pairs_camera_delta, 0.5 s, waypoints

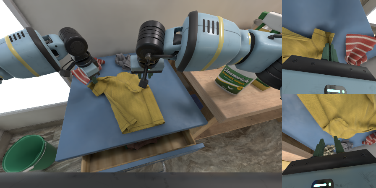R 16 -80 478, -4 24 97, -100 5 -5, 32. L -232 -67 545, -3 51 86, -70 -63 35, 3. Base. Head 0 52. Camera 568, 0 -62 -79

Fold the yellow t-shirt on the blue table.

R: position x=-34 y=-47 z=+81 rotation rx=+9.6 ry=+0.0 rz=+0.3 grip=+3 | L: position x=+0 y=+0 z=+0 rotation rx=+0.0 ry=+0.1 rz=+0.0 grip=-3 | base forward=+0 left=+0 turn_left=+0.0
